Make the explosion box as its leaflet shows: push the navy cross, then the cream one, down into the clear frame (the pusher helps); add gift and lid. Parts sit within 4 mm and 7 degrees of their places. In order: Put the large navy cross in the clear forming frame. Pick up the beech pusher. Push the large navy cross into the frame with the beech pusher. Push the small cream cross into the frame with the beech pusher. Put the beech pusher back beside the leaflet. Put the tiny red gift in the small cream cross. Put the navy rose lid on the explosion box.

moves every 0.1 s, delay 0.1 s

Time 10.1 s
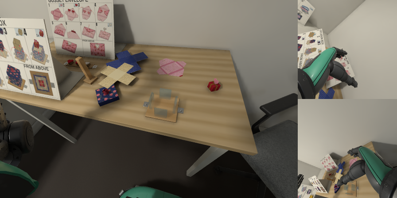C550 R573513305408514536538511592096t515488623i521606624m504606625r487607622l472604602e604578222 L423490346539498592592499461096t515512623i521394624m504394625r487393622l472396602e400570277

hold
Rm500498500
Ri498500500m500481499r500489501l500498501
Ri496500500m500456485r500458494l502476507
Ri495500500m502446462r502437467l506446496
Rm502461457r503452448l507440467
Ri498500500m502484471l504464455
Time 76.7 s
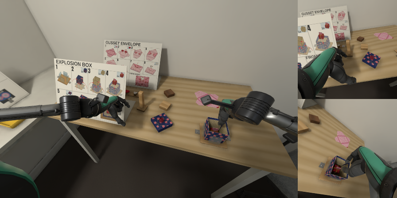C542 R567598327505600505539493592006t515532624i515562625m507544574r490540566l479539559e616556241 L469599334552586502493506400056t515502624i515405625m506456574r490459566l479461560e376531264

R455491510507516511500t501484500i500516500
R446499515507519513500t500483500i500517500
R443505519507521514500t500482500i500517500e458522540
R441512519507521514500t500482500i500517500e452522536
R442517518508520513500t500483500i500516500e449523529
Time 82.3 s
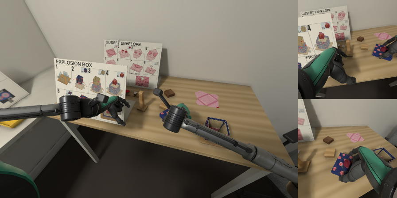C542 R524607341473589537577496563053t515502625i515593626m507545563r490542557l478542551e586574263 L469599334552585502493506400056t515502624i515405625m506456574r490459566l479461560e376531264

R556479484502479495500e559471455
R556484483501478495500e553468448
R556487483501478495500e545465444
R552494481501479495500e534466445
R544500481501480495500
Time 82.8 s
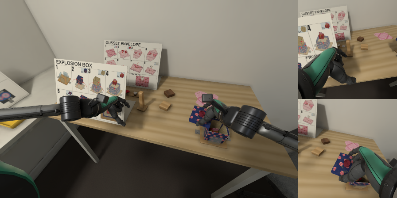C542 R554599332469591528545488588053t515502625i515593626m507545563r489542556l478542551e616558239 L469600334552586502493506400056t515502624i515405625m506456574r490459566l479461560e376531264

R533503485500484497500
R523504489500489498500
R512502495
R504501499499499500500
hold
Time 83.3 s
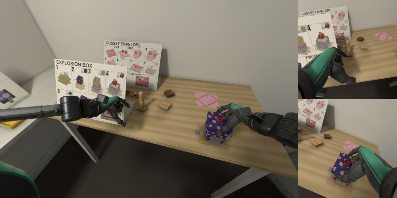C542 R567600326468592521525486596053t515502625i515593626m507545563r489542556l478542551e624548222 L469600334552586502493506400056t515502624i515405625m506456574r490459566l479461560e376532264

hold
R500500499
R500502499
R500505500
R500506500
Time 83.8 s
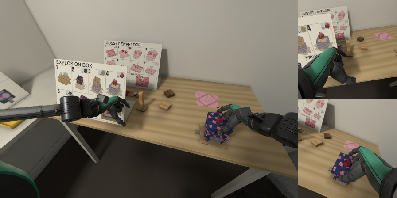C542 R567601326468592521525487596053t515502625i515593626m507545563r489542556l478542551e624548222 L469600334552586502493506400056t515502624i515405625m506456574r490459566l479461560e376532264

R500505500
R500505499
R500505499
R501504500
R503502502
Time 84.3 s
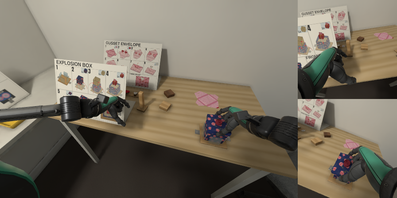C542 R567604326468592521525487596053t515502625i515593626m507545563r489542556l478542551e623549222 L469600334552586502493506400056t515502624i515405625m506456574r490459566l479461560e376531264

R504500503
R505499503
R504501502499500501500
R503504502497500504500
R503505502496500508500
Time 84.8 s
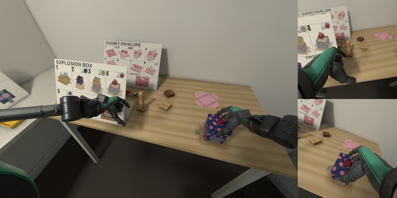C542 R569605327467592520525488596053t515502625i515593626m507545563r489542556l478542551e623549222 L469600334552586502493506400056t515502624i515405625m506456574r490459566l479461560e376531264

R503505502496500509500
R502505501496500508500
R500505500497500506500
R500505499498500504500
R500505499
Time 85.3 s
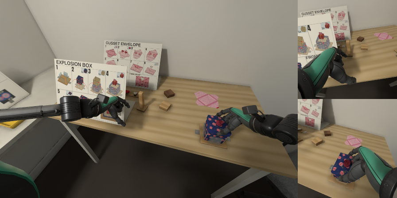C542 R569608327454588513526499597053t515502625i515593626m507545563r489542556l478542551e623549223 L469600334552586502493506400056t515502624i515405625m506456574r490459566l479461560e376531264

R500506500
R500506500
R500505499
R499504499
hold
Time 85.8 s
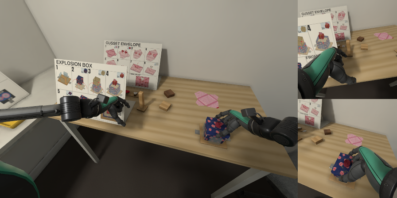C542 R569611327454588513526499597053t515501625i515593626m507545563r489542556l478542551e623550223 L469600334552586502493506400056t515502624i515405625m506456574r490459566l479461560e376531264

hold
R500501500499500500500
Rt500510500i500491501
Rt500504500i500496500
Rt500500501i500501500
Rt500499500
Rt500499500i500501500
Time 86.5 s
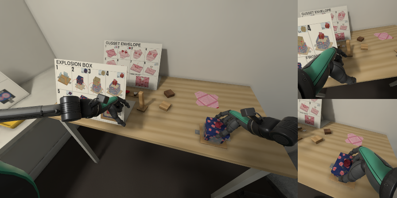C542 R569611327454588512526500597055t515500625i515596625m507545563r489542556l478542551e623550223 L469600334552586502493506400056t515502624i515405625m506456574r490459566l479461560e376532264

Rt500498500i500501501
Rt500496500i500503500
Rt500491499i500507498m500499505r500500503l501498502
Rt500492499i500507498m500499506r500499504l500499503
Rt500495499i500509497m500500506r500500505l501498506
